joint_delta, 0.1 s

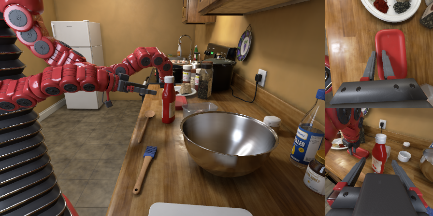R joints -25 13 -23 17 3 -16 -39, 487 474 159, 28 91 -29, 96 -29 0, 80. L joints 61 18 -8 17 -35 -36 -108, 373 724 35, -19 41 -89, 70 69 17, 17. Torso joints 737. Camera 1067 -11 374, -67 65 -37, 70 72 0

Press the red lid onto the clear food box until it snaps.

L500500500500500500500483
